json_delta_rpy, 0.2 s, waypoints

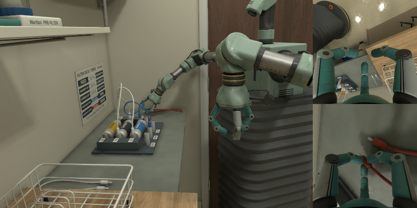R 430 -674 30, 52 -25 -81, -73 36 -58, 12, tips 0 -13 131, 13 6 131, -14 6 132. L 405 384 253, -1 -1 -100, 31 95 -1, 32, tips 0 24 133, 21 -13 132, -21 -13 133. Base. Camera 777 1004 552, -23 -93 -27, -96 26 -6

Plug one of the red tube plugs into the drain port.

{"right": {"position": {"x": 15.9, "y": -3.8, "z": 18.3}, "grip": 0.00, "thumb": {"thumb_x": 0.0, "thumb_y": 1.8, "thumb_z": -1.2}, "index": {"index_x": -15.9, "index_y": -1.3, "index_z": -11.0}, "middle": {"middle_x": 16.0, "middle_y": -5.0, "middle_z": -13.0}}, "left": {"position": {"x": -0.3, "y": 0.5, "z": -0.1}, "thumb": {"thumb_x": 0.0, "thumb_y": 0.1, "thumb_z": 0.0}, "index": {"index_x": 0.4, "index_y": 0.1, "index_z": 0.9}, "middle": {"middle_x": 0.1, "middle_y": 0.3, "middle_z": -0.1}}, "base": {"forward": 0.7, "left": -0.3, "turn_left": 0.0}}
